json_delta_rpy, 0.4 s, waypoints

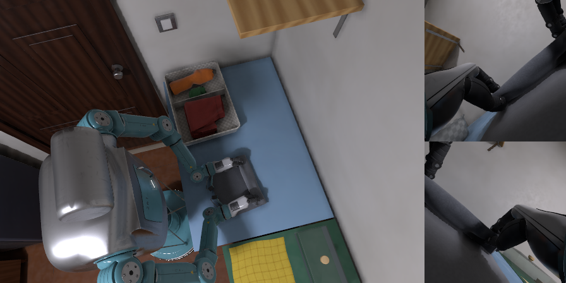R 532 -110 844, 83 0 -55, 55 0 83, 2, tips 18 33 125, 22 51 126, 4 49 127. L 529 73 842, 83 0 -55, -55 0 -83, 5, tips 17 -30 124, 22 -50 126, 9 -51 128. Base. Camera 363 -256 2044, 5 37 -93, 95 -32 -7

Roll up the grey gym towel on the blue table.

{"right": {"position": {"x": -16.7, "y": -0.2, "z": -7.7}, "rotation": {"roll": 0.1, "pitch": 2.0, "yaw": 0.0}, "grip": 0.00, "thumb": {"thumb_x": 0.2, "thumb_y": 28.5, "thumb_z": -11.3}, "index": {"index_x": -4.1, "index_y": -21.5, "index_z": -10.1}, "middle": {"middle_x": 1.3, "middle_y": -11.6, "middle_z": -6.8}}, "left": {"position": {"x": -16.5, "y": 0.7, "z": -6.6}, "rotation": {"roll": -0.1, "pitch": 2.2, "yaw": 0.0}, "grip": 0.00, "thumb": {"thumb_x": 1.1, "thumb_y": -29.6, "thumb_z": -10.9}, "index": {"index_x": -4.0, "index_y": 20.6, "index_z": -9.5}, "middle": {"middle_x": -3.5, "middle_y": 12.4, "middle_z": -7.1}}, "base": {"forward": 0.1, "left": 0.0, "turn_left": 0.0}}
